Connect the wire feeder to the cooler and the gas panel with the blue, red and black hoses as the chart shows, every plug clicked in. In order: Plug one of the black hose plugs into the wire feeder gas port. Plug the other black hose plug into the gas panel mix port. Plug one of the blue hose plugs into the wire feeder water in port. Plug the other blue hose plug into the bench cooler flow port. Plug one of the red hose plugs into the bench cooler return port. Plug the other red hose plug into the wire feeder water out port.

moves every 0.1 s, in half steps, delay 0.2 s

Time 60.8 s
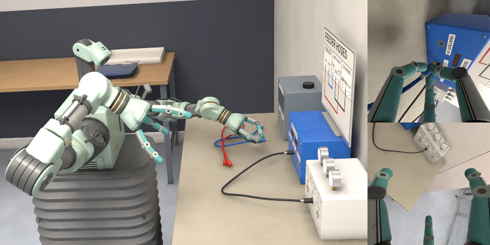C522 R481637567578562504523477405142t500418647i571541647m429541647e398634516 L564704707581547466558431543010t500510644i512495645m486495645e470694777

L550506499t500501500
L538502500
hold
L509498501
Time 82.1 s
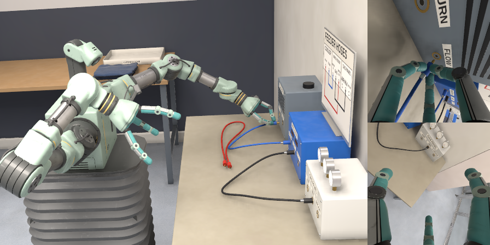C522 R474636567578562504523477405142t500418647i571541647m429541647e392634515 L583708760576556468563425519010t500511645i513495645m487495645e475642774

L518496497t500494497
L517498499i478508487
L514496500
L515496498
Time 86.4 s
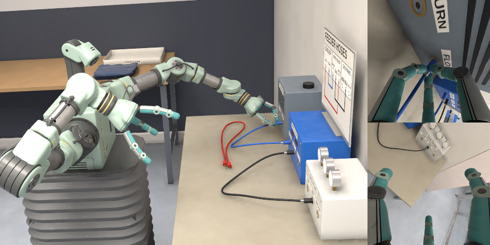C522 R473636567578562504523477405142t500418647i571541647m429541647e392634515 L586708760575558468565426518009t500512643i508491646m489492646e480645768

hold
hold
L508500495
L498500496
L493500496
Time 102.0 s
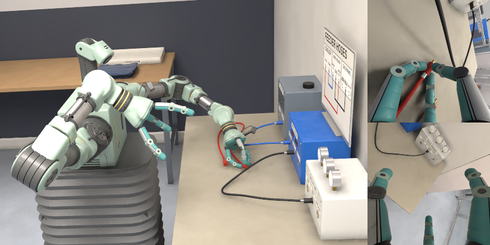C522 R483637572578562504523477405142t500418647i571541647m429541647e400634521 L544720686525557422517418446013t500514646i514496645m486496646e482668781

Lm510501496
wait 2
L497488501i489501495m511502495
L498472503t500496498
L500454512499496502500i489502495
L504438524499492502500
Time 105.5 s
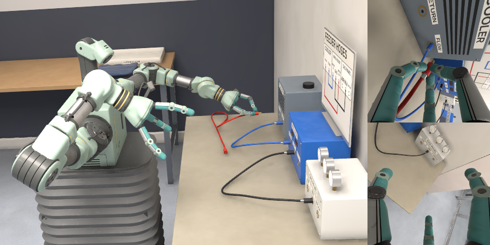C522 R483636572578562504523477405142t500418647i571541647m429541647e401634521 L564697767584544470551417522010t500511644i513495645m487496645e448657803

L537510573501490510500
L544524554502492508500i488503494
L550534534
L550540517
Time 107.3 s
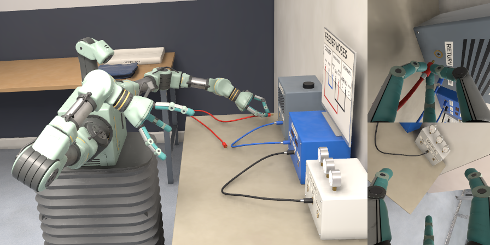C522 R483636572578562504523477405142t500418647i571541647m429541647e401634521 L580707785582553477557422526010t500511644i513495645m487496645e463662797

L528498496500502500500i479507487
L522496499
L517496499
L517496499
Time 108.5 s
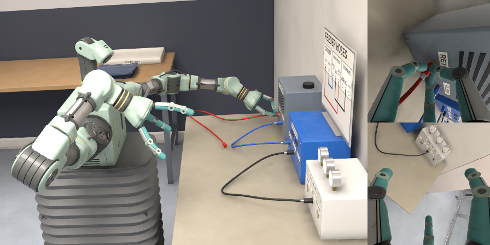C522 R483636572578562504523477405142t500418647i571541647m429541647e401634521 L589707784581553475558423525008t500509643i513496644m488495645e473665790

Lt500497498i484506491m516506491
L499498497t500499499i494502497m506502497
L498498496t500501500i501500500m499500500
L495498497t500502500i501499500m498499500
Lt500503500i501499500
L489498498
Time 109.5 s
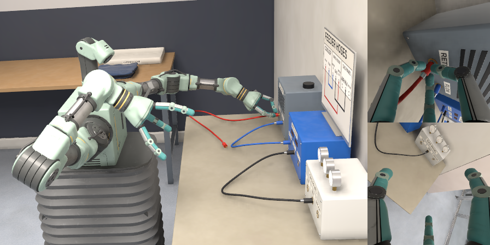C522 R483636572578562504523477405142t500418647i571541647m429541647e401634521 L589708784581553475558423525014t500513643i516494645m485494645e472665790

Lt500499500
Li499501500
Lt500506503i498498502m501498502
Li498498502m502499502
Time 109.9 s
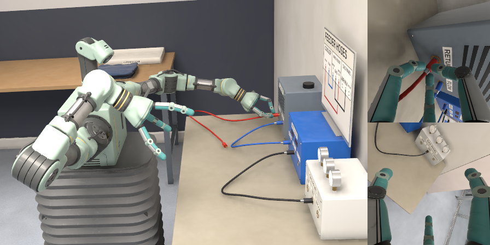C522 R483636572578562504523477405142t500418647i571541647m429541647e401634521 L586708784581553475558422525015t500514644i516494645m485494645e469665792

Li497499501m503499501
L498496499i496502500m504501500
Li496502500m505502500
Li496502500
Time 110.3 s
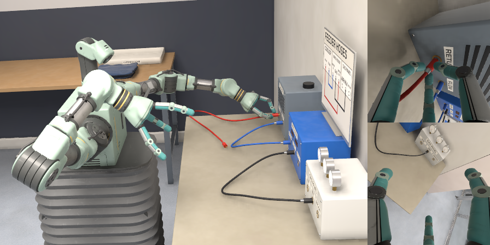C522 R483636572578562504523477405142t500418647i571541647m429541647e401634521 L586709784581553475558423525017t500520647i513492647m487493647e469665792

Li499500500m504503500
Lt500495498i494503496m505503496
Lt500487494i484509489m515509489
Lt500480490i475514482m523513482
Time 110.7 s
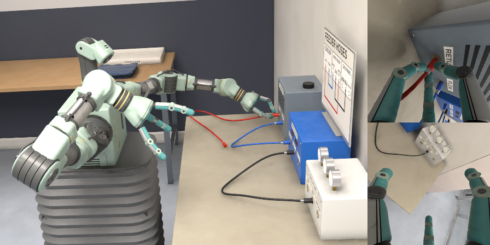C522 R483636572578562504523477405142t500418647i571541647m429541647e401634521 L586709784581553475558423525014t500520647i512493647m490494647e469665792

Lt500480489i475514481m524514481
L501498498i475514482
L507498497
L513498499
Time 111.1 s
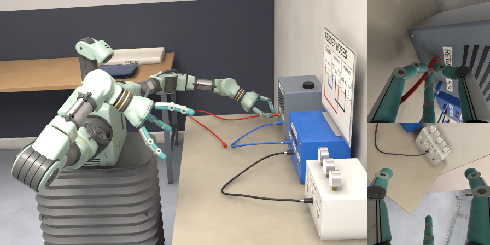C522 R483636572578562504523477405142t500418647i571541647m429541647e401634521 L586709784581553475558422525009t500516645i510495645m492496645e469665792

L518498497m523513482
L523498498
L525498497
L528496496
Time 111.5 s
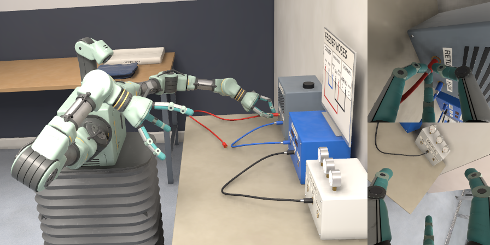C522 R483636572578562504523477405142t500418647i571541647m429541647e401634521 L587709784581553475558423525008t500515644i510494645m492494645e470665792

L528496496
L528496496
hold
hold
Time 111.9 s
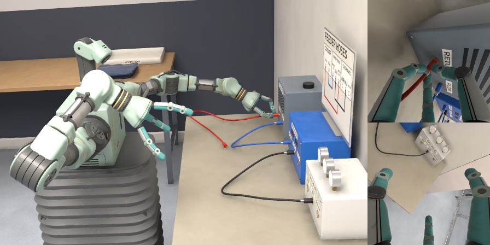C522 R482636572578562504523477405142t500418647i571541647m429541647e401634521 L588708784581554475559423525009t500513643i509492645m492492645e472666790

hold
hold
L507498497
L497498498
L492498497
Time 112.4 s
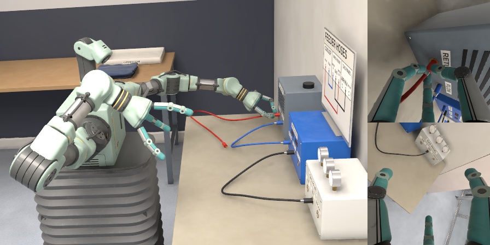C522 R482636572578562504523477405142t500418647i571541647m429541647e401634521 L589708784581554475559423525009t500513643i509491645m491492645e473666789

L492498497t500486493m523516483
Lt500490495i484512488m516511489
Lt500499500i498503497m502502498
Lt500507502i508497501m491496501
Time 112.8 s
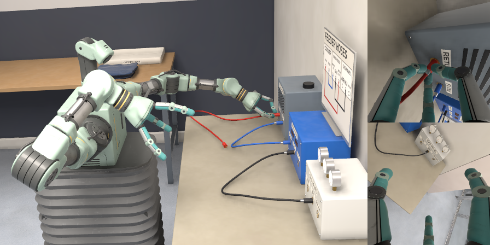C522 R483637572578562504523477405142t500418647i571541647m429541647e401634521 L588708784581553475558423525008t500514644i509493645m491494645e471665791

Lt500507502i510496501m489495501
Lt500507502i510495501m489494502
Li505497501m494497501
Lt500501500i501499500m499499500
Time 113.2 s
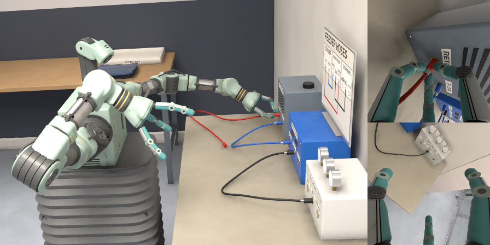C522 R483636572578562504523477405142t500418647i571541647m429541647e401634521 L588708784581553475558423525020t500520646i515491646m486492645e471665791

Lm501500500
Lt500499500
L497492501
L491478506
L479462511e486474515
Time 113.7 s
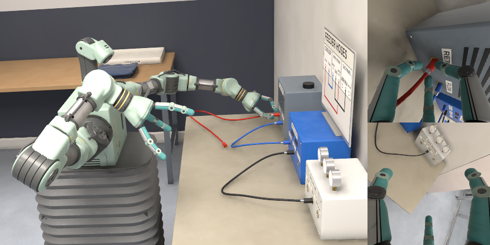C522 R483636572578562504523477405142t500418647i571541647m429541647e401634521 L588709784581553475558423525029t500522647i519489646m481489646e471665791

L456448510
L434440504
L426446498
L430456494
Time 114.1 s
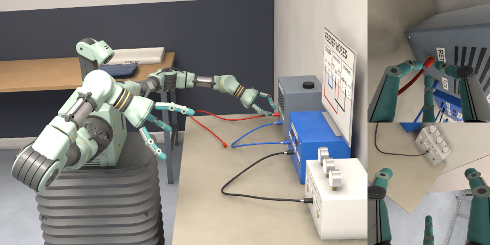C522 R483637572578562504523477405142t500418647i571541647m429541647e400634521 L586705785581553475558423525028t500522647i519489646m481489646e468662793

L452472494
L473484495
hold
hold
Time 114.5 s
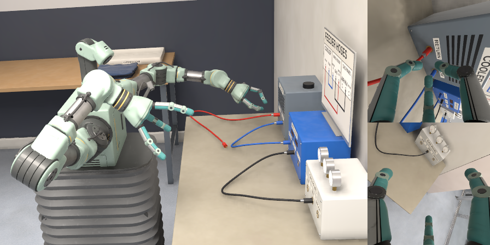C522 R483636572578562504523477405142t500418647i571541647m429541647e400634521 L575698785581553476558422525028t500522647i519489646m481489646e458657799

hold
hold
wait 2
L499496497
hold
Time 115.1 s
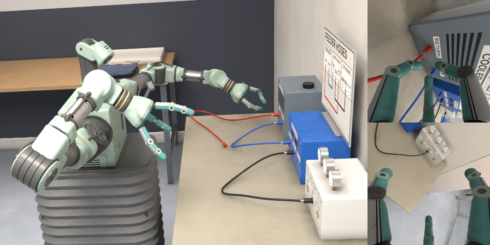C522 R483636572578562504523477405142t500418647i571541647m429541647e400634521 L574697785581553475558423525028t500522647i519489646m481489646e457657800

hold
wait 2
L488494493503508499500
L475492487506516499500
L460492477510528499500
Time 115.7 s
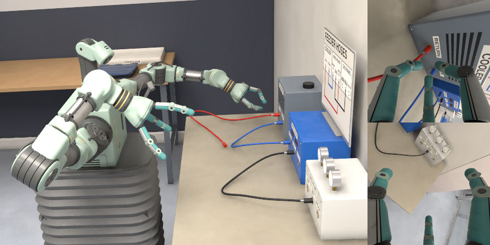C522 R483636572578562504523477405142t500418647i571541647m429541647e400634521 L575697784581553475558423525028t500522647i519489646m481489646e457657800

L447490472512538500500
L440488465514546500500
L435486461514550500500
L434486459514552500500
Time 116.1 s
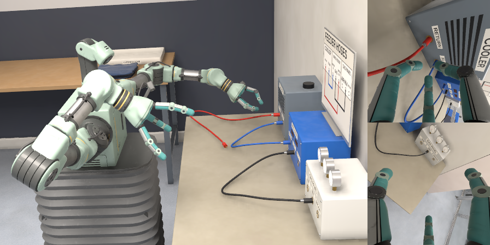C522 R483636572578562504523477405142t500418647i571541647m429541647e400634521 L569697781577554467561422513028t500522647i519489646m481489646e454657801

L431486459514552500500
L434486459514552500500
L433488460517552499500
L433490460515552498500
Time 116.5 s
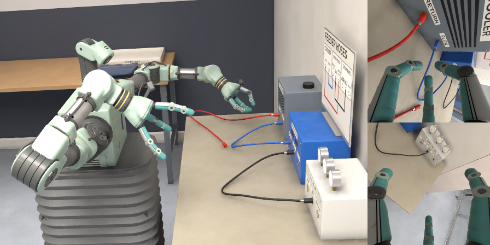C522 R483636572578562504523477405142t500418647i571541647m429541647e400634521 L559695775567557452561421491028t500522647i519489646m481489646e450657803

L434494459515552498500
L434500459515550498500
L434506459515550498500
L434512459517550496500
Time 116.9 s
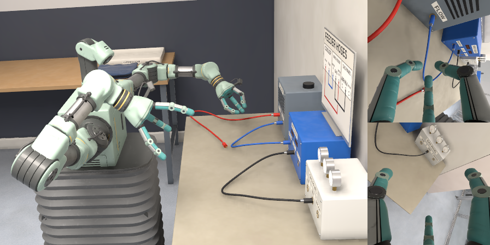C522 R483636572578562504523477405142t500418647i571541647m429541647e400634521 L549694768553561441555423469028t500522647i519489646m481489646e448657804

L434518459515552495500
L434524459513552494500
L434530459513552494500
L434532459513550494500
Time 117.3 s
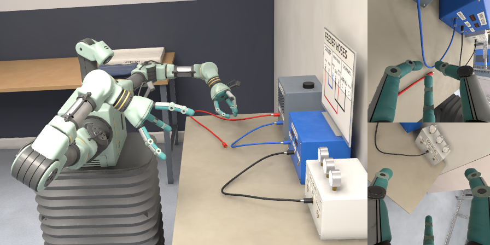C522 R483636572578562504523477405142t500418647i571541647m429541647e400634521 L539697762538566435543425449028t500522647i519489646m481489646e446657804

L437532461511548493500
L447526467510540495500
L459520475508532495500
L475512484
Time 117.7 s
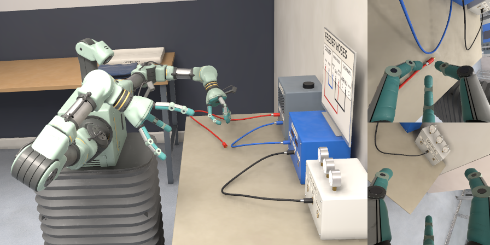C522 R483636572578562504523477405142t500418647i571541647m429541647e400634521 L529702756523569431525428436028t500522647i519489646m481489646e446657804

hold
hold
hold
hold
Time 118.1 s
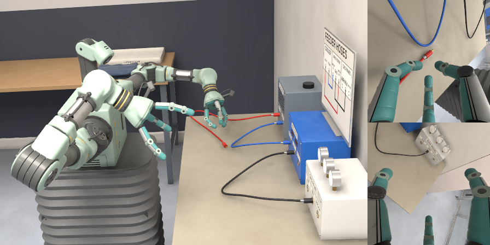C522 R483636572578562504523477405142t500418647i571541647m429541647e400634521 L525704753517571431517429432028t500522647i519489646m481489646e446658804

hold
L502512485495502497500e510500499
L505526470489502495500e515504495
L509544451482502496500
L511556441477502495500
L512560439477502495500
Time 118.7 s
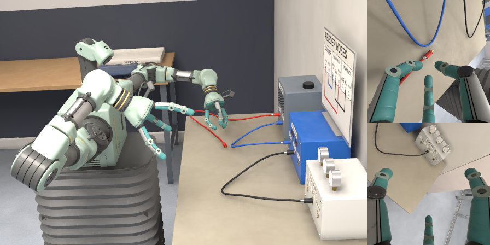C522 R483636572578562504523477405142t500418647i571541647m429541647e400634521 L526706752517569430516428433028t500522647i519489646m481489646e447658804

L511558445480502494500
L508548460
L504538472
L503530480
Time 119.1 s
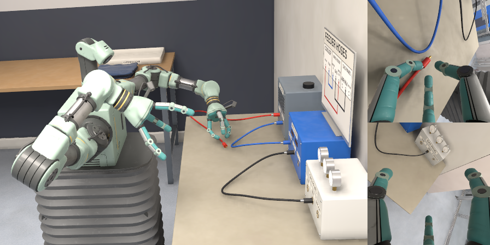C522 R483637572578562504523477405142t500418647i571541647m429541647e400634521 L528714743517560422513420441028t500522647i519489646m481489646e451661802

L501526487498500499500
L499518490
Li500499501
Lt500495500i498499502m502498502
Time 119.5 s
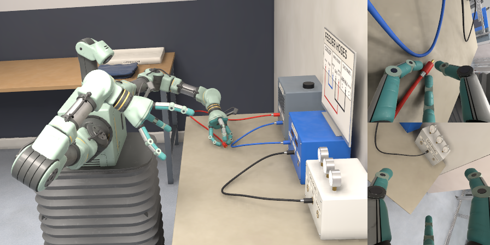C522 R483636572578562504523477405142t500418647i571541647m429541647e400634521 L529719739518558420512418444027t500522647i519490646m481490646e453664801

Li497498502m503498502
Lt500494500i496498501
Lt500495500i495499501m504498501
Lt500497498i496498499m504498499
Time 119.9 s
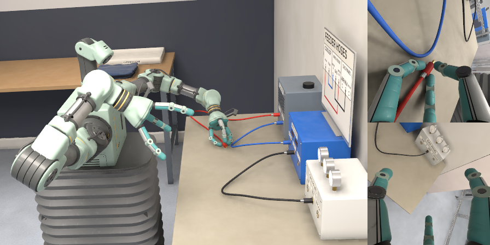C522 R483636572578562504523477405142t500418647i571541647m429541647e400634521 L529720739518557420512418444019t500519647i517495646m484495646e453665801

Lt500495497i493500497m507500497
Lt500493496i489502495m511502495
L498502499t500494497
Lm510501496
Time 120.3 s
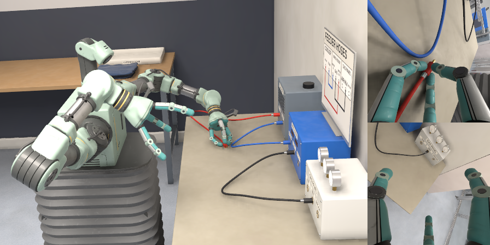C522 R483636572578562504523477405142t500418647i571541647m429541647e400634521 L529720739518557420512418444013t500514646i514496646m486496646e453665801

Lt500496498
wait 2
L498488499t500495498i489502495m511501495
L499474497
L502454489499496502500m511502495
L507438478498490503500
L507432469497486505500
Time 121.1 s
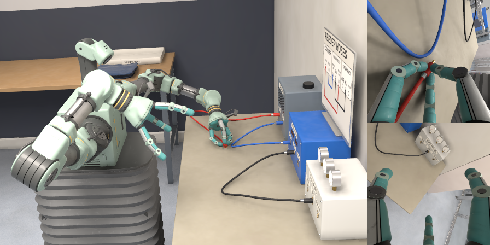C522 R483636572578562504523477405142t500418647i571541647m429541647e400634521 L529720738518558420512418444010t500512645i513496645m487496645e453664801

L512430462496482507500i488503494m512503494
L515430457496480507500
L518434452493478507500
L521442440489474507500
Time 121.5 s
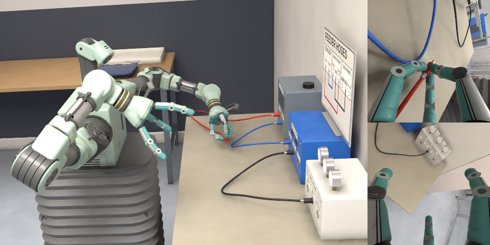C522 R483636572578562504523477405142t500418647i571541647m429541647e400634521 L530711735521557421517418446010t500511644i513496645m487496645e452662802

L525454430484470507500
L528468421479466508500t500497498e521492492
L531480413477462507500e530500486
L533488410474460507500t500498499e539494482
